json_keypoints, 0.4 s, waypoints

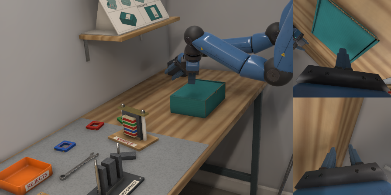R 763 -134 71, 79 8 -61, 53 41 74, 40. L 546 95 134, 22 -36 -91, -35 84 -42, 0. Base. Camera -18 1350 595, 50 -79 -36, -86 -51 -7
{"right": {"points": [668.1, -143.3, 144.3, 747.1, -146.4, 49.2, 778.9, -121.5, 93.7]}, "left": {"points": [519.3, 138.5, 242.9, 542.8, 103.7, 130.0, 549.8, 86.9, 138.4]}, "base": [0.0, 0.0, 0.000]}

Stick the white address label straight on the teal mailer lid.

{"right": {"points": [630.7, -210.5, 112.1, 731.7, -219.7, 41.3, 753.4, -209.1, 96.3]}, "left": {"points": [554.1, 168.9, 252.2, 576.2, 133.9, 139.1, 576.5, 115.4, 146.7]}}
